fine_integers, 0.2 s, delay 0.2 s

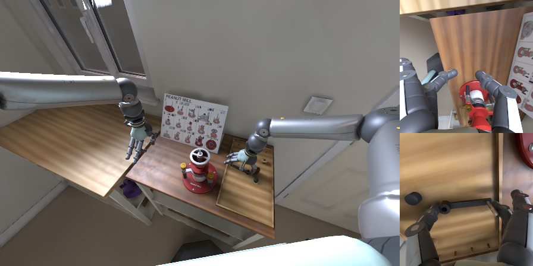R 492 -289 33, 5 7 -100, 60 80 9, 100, tips 0 -62 145, 23 87 140, 0 56 147, -23 89 139. L 582 187 185, 0 0 -100, 79 -62 0, 34, tips 0 27 145, 23 -101 131, 0 -25 147, -23 -101 130. Base. Camera 136 -11 699, 70 -9 -71, -13 -99 0
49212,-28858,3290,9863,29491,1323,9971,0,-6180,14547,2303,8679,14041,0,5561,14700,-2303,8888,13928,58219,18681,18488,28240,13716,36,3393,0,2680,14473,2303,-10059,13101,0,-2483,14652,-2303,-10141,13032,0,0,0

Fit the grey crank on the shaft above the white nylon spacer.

49111,-28273,5017,8580,29944,1225,8478,0,-5198,14663,2303,7866,14489,0,4164,14784,-2303,7900,14473,58236,18687,18479,28236,13713,30,3357,0,2669,14502,2303,-10303,12869,0,-2495,14646,-2303,-10305,12951,-6,-12,-3
